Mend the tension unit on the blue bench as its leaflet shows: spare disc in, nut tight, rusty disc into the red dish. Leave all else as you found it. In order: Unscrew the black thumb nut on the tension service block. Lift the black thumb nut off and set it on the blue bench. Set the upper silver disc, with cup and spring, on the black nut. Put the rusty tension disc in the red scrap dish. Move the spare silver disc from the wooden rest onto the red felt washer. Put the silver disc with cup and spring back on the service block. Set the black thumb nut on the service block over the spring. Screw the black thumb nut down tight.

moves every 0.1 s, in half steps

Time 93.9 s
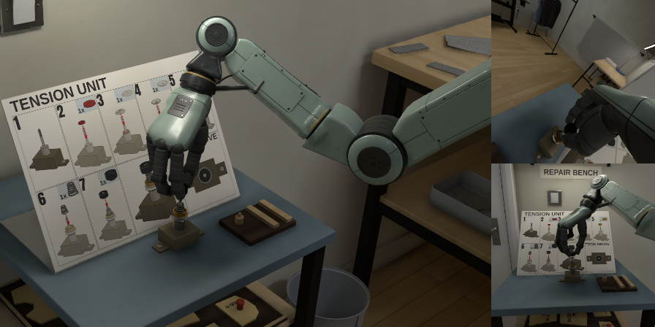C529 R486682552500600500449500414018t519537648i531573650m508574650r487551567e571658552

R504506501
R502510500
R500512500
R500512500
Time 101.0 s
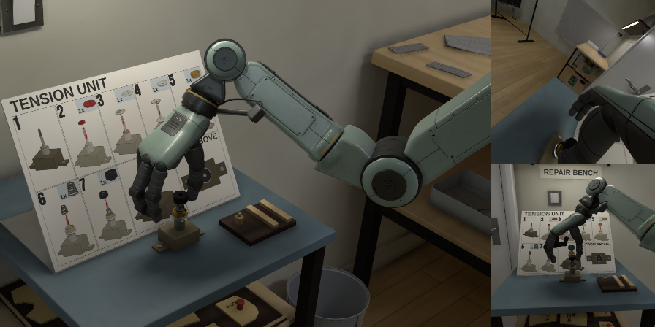C529 R483687544500600500427500432070t517507649i531595650m508596650r487548580e577664544

R485500483t505511500
R477500492t502512500
R473500501t498512499
R471498513t494510499
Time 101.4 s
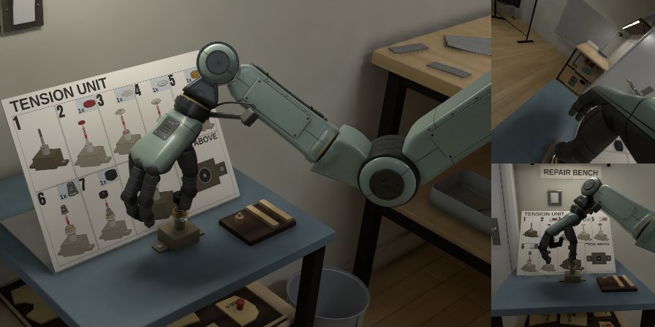C529 R480687541500600500427500432060t528517649i531595650m508596650r487548580e574662544

R477500524t491505499
R484500532t488500500
R494502533t488493501
R506504532t491488501
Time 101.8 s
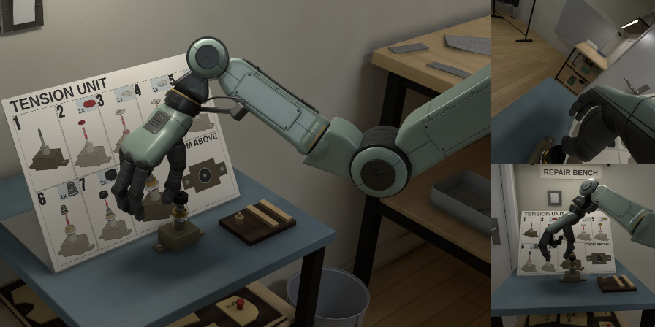C529 R476687546500600500427500432046t518530647i531595650m508596650r487548580e571659546

R518504522t495485501
R523502510t500486501
R525500498t503489501
R522500490t505493501
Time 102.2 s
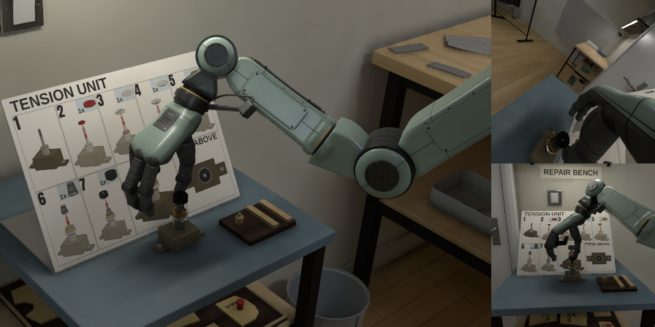C529 R480687549500600500427500432063t513514648i531595650m508596650r487548580e574662547

R512498490t506497500
R505500495t507501500
Rt506503500
Rt505505500
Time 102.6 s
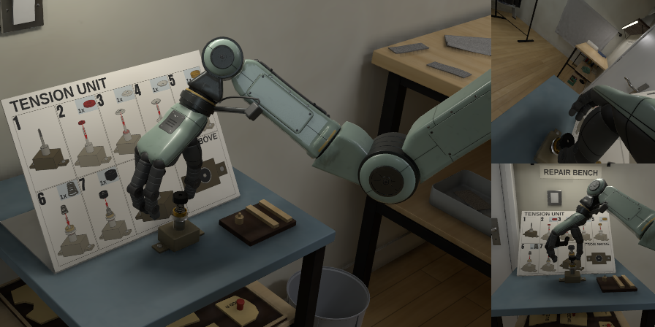C529 R482687548500600500427500432067t518509648i531595650m508596650r487548580e576663546

Rt504506500
Rt504508500
Rt503509501
Rt502510500
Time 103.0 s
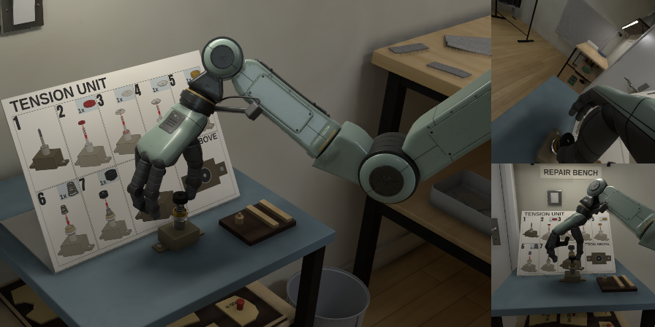C529 R482687548500600500427500432066t521511649i531595650m508596650r487548580e576663546

Rt502510500
Rt501511500
Rt501512500
R500500490t501512500
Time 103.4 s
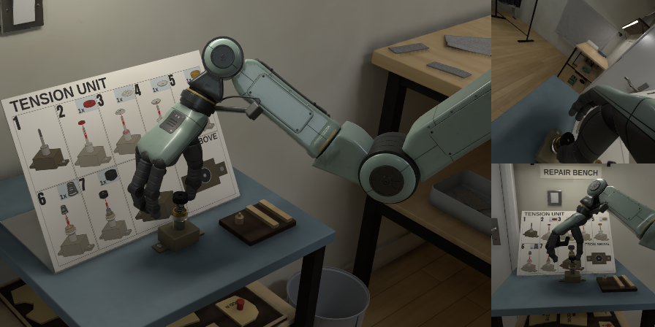C529 R482687548500600500427500432064t521512649i531595650m508596650r487548580e576663546

R504500480t501513499
R503500474t501514499
R495500473t500515499
R484500479t498514499
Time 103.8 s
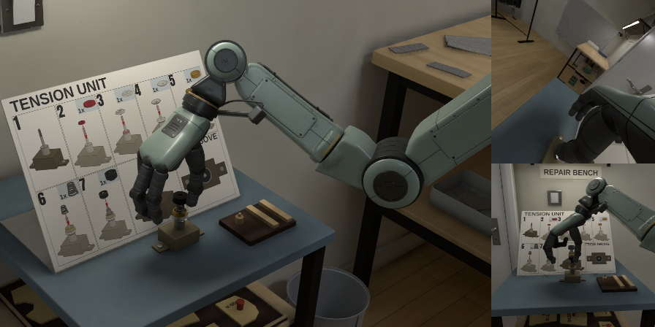C529 R483687543500600500427500432058t524518649i531595650m508596650r487548580e577664544

R478500488t496509499
R477500502t496503499
R475498512t495499500
R478500520t494495500
